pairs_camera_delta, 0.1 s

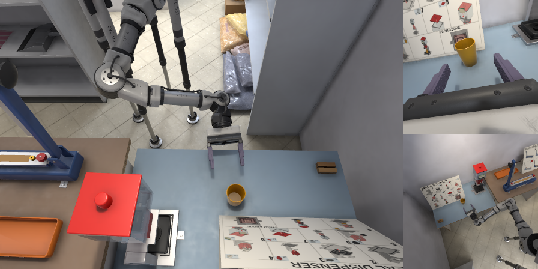R 83 96 770, 10 94 -31, -99 11 1, 86. Base. Camera 1525, -5 -51 -86

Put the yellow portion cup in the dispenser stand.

position x=+6 y=+1 z=+9 rotation rx=-0.3 ry=-0.2 rz=-0.1 | base forward=+0 left=+0 turn_left=+0.0
